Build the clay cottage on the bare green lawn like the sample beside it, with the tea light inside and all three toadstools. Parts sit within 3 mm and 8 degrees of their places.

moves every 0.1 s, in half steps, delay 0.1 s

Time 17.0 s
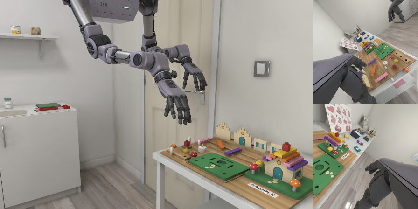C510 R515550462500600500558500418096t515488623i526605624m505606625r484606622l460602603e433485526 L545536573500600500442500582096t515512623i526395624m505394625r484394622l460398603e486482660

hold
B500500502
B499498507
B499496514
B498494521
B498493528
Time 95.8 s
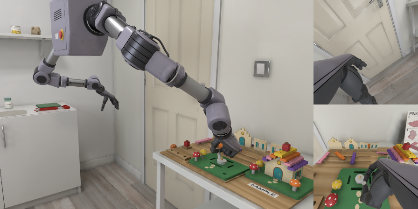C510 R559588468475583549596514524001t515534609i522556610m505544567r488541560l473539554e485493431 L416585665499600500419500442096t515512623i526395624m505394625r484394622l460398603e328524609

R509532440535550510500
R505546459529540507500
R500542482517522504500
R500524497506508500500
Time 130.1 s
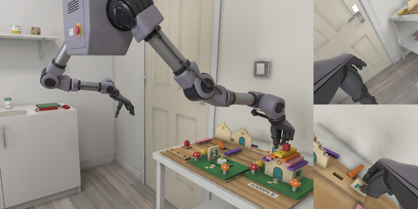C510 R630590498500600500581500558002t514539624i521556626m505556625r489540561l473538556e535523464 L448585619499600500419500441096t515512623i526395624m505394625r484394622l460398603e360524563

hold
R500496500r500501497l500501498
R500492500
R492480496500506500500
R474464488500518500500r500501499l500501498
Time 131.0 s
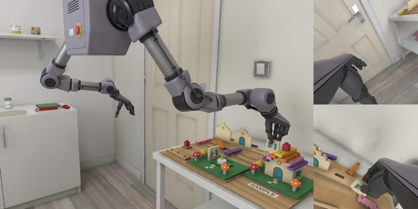C510 R621583494500600500592500538002t514539624i521556626m505556625r488542556l472539551e522533455 L448585619499600500419500441096t515512623i526395624m505394625r484394622l460398603e360524563

R407494461500576500500
R411496463500576500500
R414498463499576498500
R412496461499576498500
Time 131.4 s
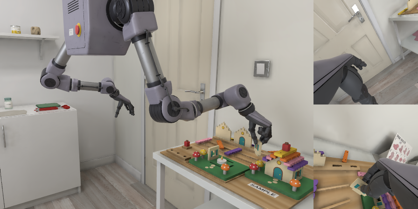C510 R599581484501600501598499479002t514539624i521556626m505556625r488542556l472539551e499542453 L448585619499600500419500441096t515512623i526395624m505394625r484394622l460398603e360524563

R408498460500576500500
R401500458498576501500
R407510461498568501500
R425524470498552501500
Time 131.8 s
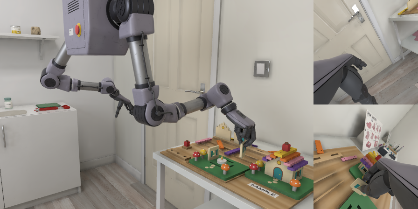C510 R582580476503600500577498436002t514539624i521556626m505556625r488542556l472539551e489544455 L448585619499600500419500441096t515512623i526395624m505394625r484394622l460398603e360524563

R452530480498532501500
R479524491
R493516498
hold
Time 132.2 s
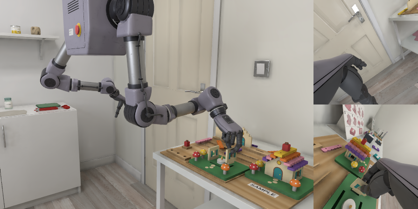C510 R571585472503600499558498419002t514539624i521556626m505556625r488542556l472539551e482545456 L448585619499600500419500441096t515512623i526395624m505394625r484394622l460398603e360524563

hold
hold
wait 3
R503502500
R503504500
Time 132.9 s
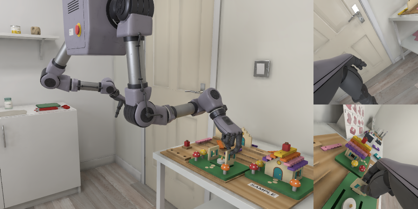C510 R571586472502600499558498419002t514539624i521556626m505556625r488542556l472539551e483545456 L448585619499600500419500441096t515512623i526395624m505394625r484394622l460398603e360524563

R503506500500500497500
hold
R499506498
R500504500t504522491i499486495r500501499l500501500
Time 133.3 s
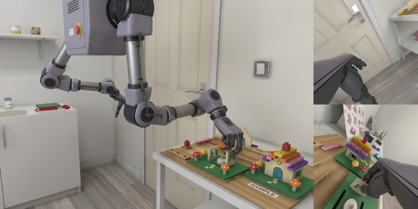C510 R572587472503600499558497419002t514539624i521556626m505556625r488542556l472539551e482545456 L448585619499600500419500441096t515512623i526395624m505394625r484394622l460398603e360524563

R500506500
R500506500
R500508500
R500510500
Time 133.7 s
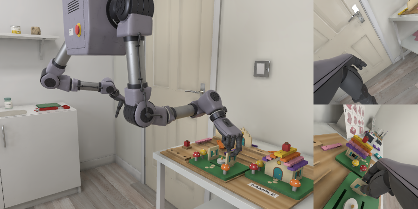C510 R572588472503600499558497419002t515538624i521556626m505556625r488543556l472540551e482545456 L448585619499600500419500441096t515512623i526395624m505394625r484394622l460398603e360524563

R500510500
R500508500
hold
hold
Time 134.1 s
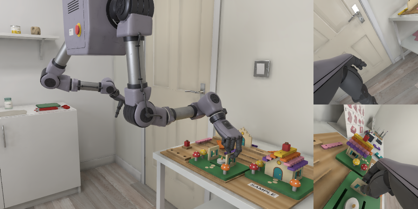C510 R572590472503600499558497419002t515538624i521556626m505556625r488543556l472540551e482545456 L448585619499600500419500441096t515512623i526395624m505394625r484394622l460398603e360524563

hold
Rt501512496i499493497m500495498
Rt499500500i500499500m500499500
R500498500t500499500i500501500m500501500
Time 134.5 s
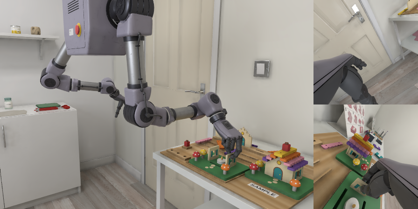C510 R572590472503600499558497419004t514537625i521556626m505556625r488543556l472540551e482545456 L448585619499600500419500441096t515512623i526395624m505394625r484394622l460398603e360524563

hold
Rt501500500i500501500m500501500
Ri500501500m500501500
Rt500496499i501505499m500505499r500500501
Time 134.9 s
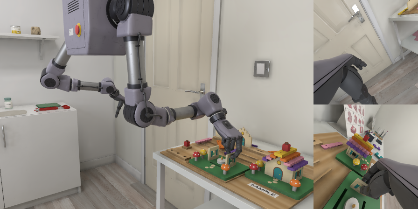C510 R572590472503600499558497419007t515536625i521558626m505558625r488543556l472540551e482545456 L448585619499600500419500441096t515512623i526395624m505394625r484394622l460398603e360524563

Rt500493499i501508499m500508500r500498505l500499504
Ri501506499m500506500r500499505
Rt500497500i500503500m500502500r500499505l500499505
Rt500498500i500501500m500501500r500499505l500499504
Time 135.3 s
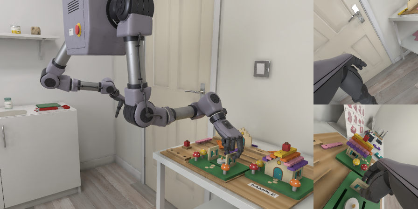C510 R572590472503600499558497419020t515530624i522565625m505565625r488542560l473539555e482545456 L448585619499600500419500441096t515512623i526395624m505394625r484394622l460398603e360524563

R500494500r500499504l500499504
R500484503r500499503
R509462516500490500500
R520446536500478500500
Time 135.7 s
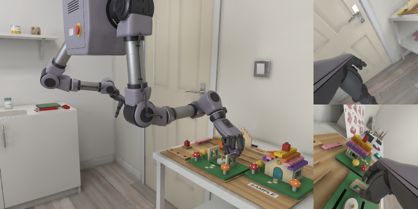C510 R572586473503600499560497420022t515528624i522565625m505566625r489540565l473538559e482545457 L448585619499600500419500441096t515512623i526395624m505394625r484394622l460398603e360524563

R538448567501456502500r500500501
R552464592501438502500
R558472603501426502500
R555478600498424501500
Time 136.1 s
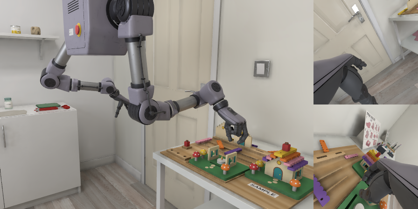C510 R581577490502600500586498449022t515528624i522565625m505566625r489540566l473538559e487544465 L448585619499600501419500441096t515512623i526395624m505394625r484394622l460398603e360524563

R553482594500422500500
R552482592501424502500
R552482595501422502500
R554480598500422500500
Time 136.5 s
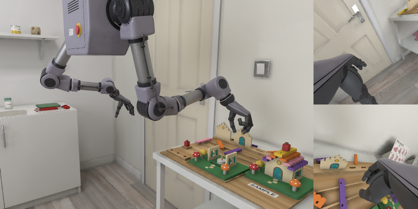C510 R590574506501600500600499494022t515528624i522565625m505566625r489540566l473538559e493542470 L448585619499600500419500441096t515512623i526395624m505394625r484394622l460398603e360524563

R557484601500422500500
R558486603501428502500
R552500590501442502500
R538514570500458500500
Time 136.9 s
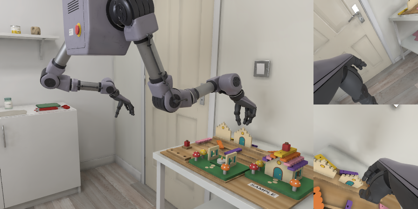C510 R602571527500600500589500545022t515528624i522565625m505566625r489540566l473538559e507536478 L448585619499600500419500441096t515512623i526395624m505394625r484394622l460398603e360524563

R518522537500476500500
R505518512
R500512500
hold
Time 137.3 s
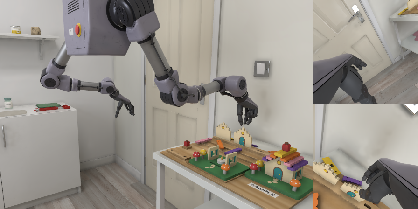C510 R605574534500600499582500558022t515528624i522565625m505566625r489540566l473538559e515532483 L448585619499600500419500441096t515512623i526395624m505394625r484394622l460398603e360524563

hold
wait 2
R499510498
R499520498
R499532498501500502500
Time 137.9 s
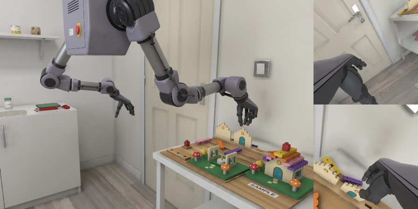C510 R605576534500600500582500558022t515528624i522565625m505566625r489540566l473538559e514532482 L448585619499600500419500441096t515512623i526395624m505394625r484394622l460398603e360524563

R499538498
R500534500
R500524500
R501514502
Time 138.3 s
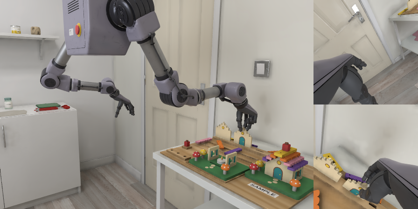C510 R605582534499600500582501558022t515528624i522565625m505566625r489540566l473538559e515532482 L448585619499600500419500441096t515512623i526395624m505394625r484394622l460398603e360524563

R500508500
hold
hold
hold
